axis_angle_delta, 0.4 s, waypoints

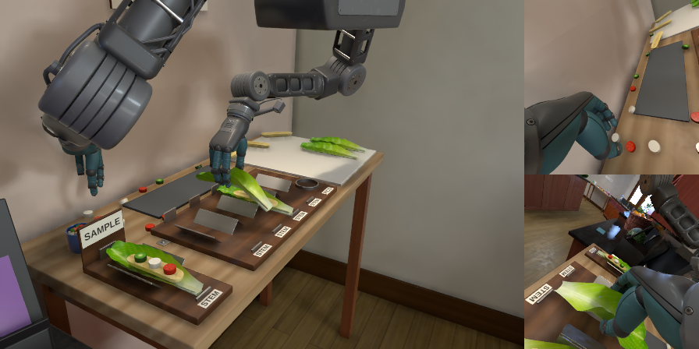R 173 92 120, 1 1 -100, -15 99 1, 35, tips 15 19 124, 24 71 126, 6 69 125, -10 41 65. L 418 294 95, 0 1 -100, -80 60 0, 30, tips 15 -24 125, 24 -69 125, 7 -69 126, -10 -40 66. Base. Camera -430 745 479, 57 -73 -37, -78 -62 2

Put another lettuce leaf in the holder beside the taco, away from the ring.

right position: 0.0 0.0 0.0; rotation: 0.96 -0.28 0.05 0.1; gripper: 3.3; thumb: 0.0 0.1 0.0; index: 0.0 0.0 0.0; middle: 0.0 -0.1 -0.1; ring: 0.0 0.0 -0.1
left position: 0.0 0.0 -1.6; gripper: 3.0; thumb: 0.0 0.0 0.0; index: 0.0 0.0 0.0; middle: 0.0 0.0 0.0; ring: 0.0 0.0 0.0
base: 0.0 0.0 0.0
